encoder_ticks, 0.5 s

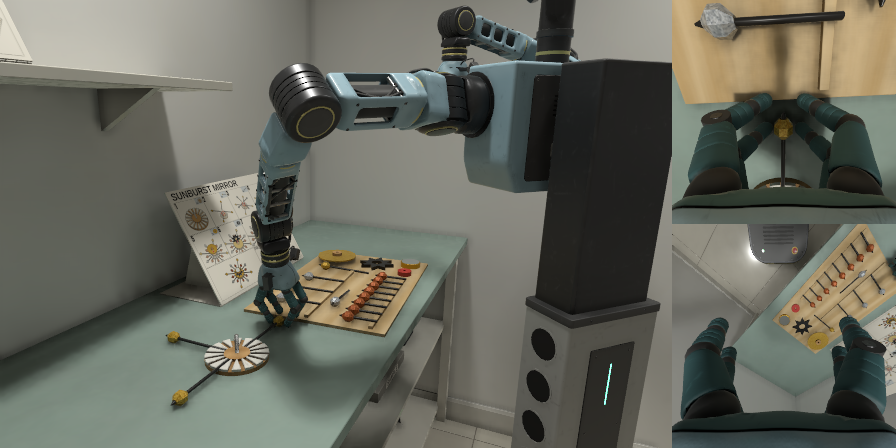R joints 113 10 -77 99 116 -102 5, 322 40 443, 0 0 -100, 0 100 0, 112, tips 19 -66 131, 19 66 131, -19 66 131, -19 -66 131. L joints 73 105 -123 106 -89 33 -141, 248 492 20, 14 -13 -98, -71 -70 0, 25, tips 19 21 131, 19 -20 131, -19 -21 131, -19 21 131. Torso joints 764. Base. Camera -693 732 464, 91 -35 -24, -36 -93 1
3339,2165,1174,3179,3371,885,2102,112,19,-66,131,19,66,131,-19,66,131,-19,-66,131,2877,3241,644,3249,1035,2422,447,25,19,21,131,19,-20,131,-19,-21,131,-19,21,131,764,0,0,2048

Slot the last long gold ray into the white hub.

3339,2166,1174,3180,3371,886,2102,112,19,-66,131,19,66,131,-19,66,131,-19,-66,131,2876,3293,701,3301,1014,2483,479,27,19,22,131,19,-21,131,-19,-22,131,-19,22,131,764,0,0,2048
